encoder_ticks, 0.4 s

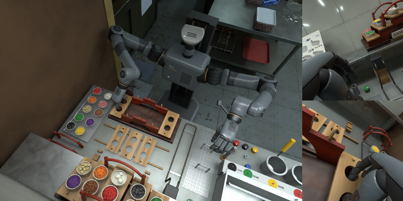R joints 105 97 -93 138 76 -72 78, 511 -228 850, -5 1 -100, 98 -20 -5, 15, tips 17 25 123, 25 68 125, 6 44 67, -13 41 60. L joints 125 118 -100 109 -87 50 -145, 551 346 1021, 44 -19 -88, -89 -21 -41, 36, tips 17 -20 124, 26 -73 125, 6 -73 125, -15 -73 121. Torso joints 388. Base. Camera 980 220 1869, -49 -25 -84, -49 87 3
3243,3153,989,3620,2907,1234,2935,15,17,25,123,25,68,125,6,44,67,-13,41,60,3465,3386,908,3283,1060,2615,396,36,17,-20,124,26,-73,125,6,-73,125,-15,-73,121,388,0,0,2048

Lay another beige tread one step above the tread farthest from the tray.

3250,3153,997,3616,2921,1226,2928,17,17,23,123,26,70,125,6,44,73,-13,41,67,3465,3387,908,3283,1061,2615,396,36,17,-20,124,26,-74,125,6,-73,125,-15,-73,121,388,0,0,2048
